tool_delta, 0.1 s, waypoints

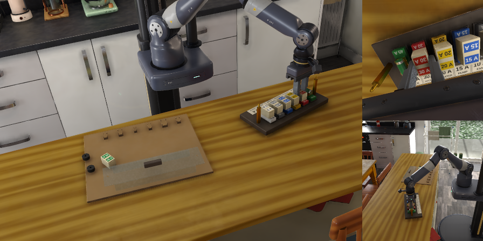R 369 762 1182, 0 100 -1, -84 0 -55, 26. Base. Camera 823, -5 58 81, 100 9 0

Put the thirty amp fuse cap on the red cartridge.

R498500512500500500475 B501500500
